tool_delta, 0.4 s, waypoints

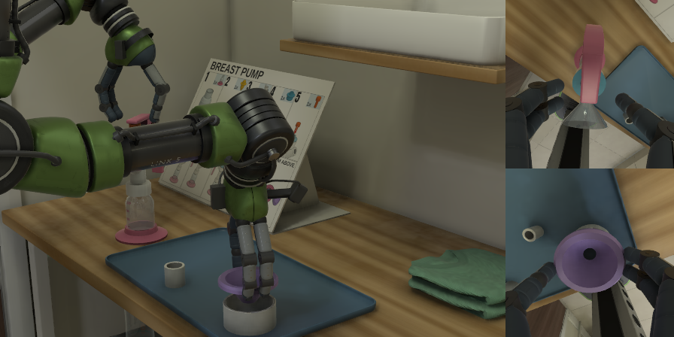R -18 455 1083, 1 100 0, 27 0 -96, 76, tips 0 -48 145, 12 46 146, -12 45 147. L -216 303 1458, 0 100 0, 94 0 -35, 60, tips 0 39 145, 12 -38 147, -12 -38 146. Base. Camera 1334, -1 27 96, 100 2 0

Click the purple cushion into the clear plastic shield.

R468428443509520475485t500516499i500485499m500486499 L502500543499500499499t500498500i500502500m500502500 B500500500
